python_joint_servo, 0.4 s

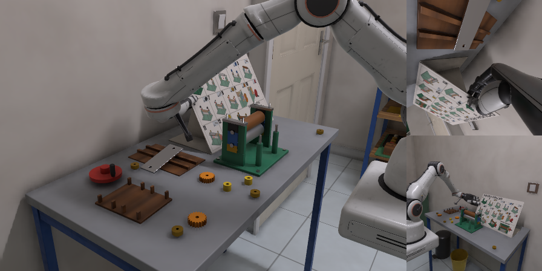R joints -25 43 86 -107 86 -12, 727 5 162, 2 -100 0, 87 1 -49, 2, tips 21 52 177, 34 75 178, 10 75 178, -14 61 79, -31 59 72. Torso joints 483. Base. Camera 51 882 496, 54 -76 -38, -81 -58 1
arm.servo_j([-0.435, 0.758, 1.500, -1.863, 1.493, -0.218])
arm.gripper.move(0.002)
arm.move_thumb(0.021, 0.052, 0.177)
arm.move_index(0.034, 0.075, 0.178)
arm.move_middle(0.010, 0.075, 0.178)
arm.move_ring(-0.014, 0.061, 0.079)
arm.move_little(-0.031, 0.059, 0.072)
torso.move(0.483)
base.move(0.000, 0.000, 0.000)

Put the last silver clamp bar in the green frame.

arm.servo_j([-0.435, 0.757, 1.501, -1.864, 1.492, -0.216])
arm.gripper.move(0.033)
arm.move_thumb(0.021, 0.036, 0.177)
arm.move_index(0.034, 0.094, 0.178)
arm.move_middle(0.009, 0.094, 0.178)
arm.move_ring(-0.014, 0.058, 0.088)
arm.move_little(-0.030, 0.056, 0.080)
